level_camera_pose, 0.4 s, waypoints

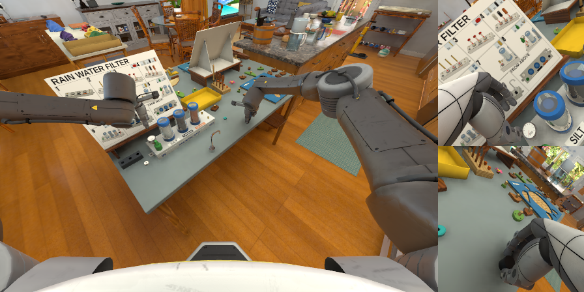R 172 571 680, 0 100 0, 35 0 94, 21, tips 15 30 134, 26 68 135, 7 68 135, -11 43 71. L -318 421 486, 0 100 0, 50 0 -87, 39, tips 14 -23 134, 26 -78 135, 6 -78 135, -11 -44 71. Base. Head 0 50. Camera 593, 0 77 64, 100 0 0
R543643420500600500535500594021t500500500i500500500m500500500r500500500 L421605372500600500550500413039t500500500i500500500m500500500r500500500 B500500500 E500500

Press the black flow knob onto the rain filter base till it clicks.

R541639420500600500535500594005t501509498i500497500m500495499r500500499 L421605372500600500550500413040i499500500r500500499 B500500501
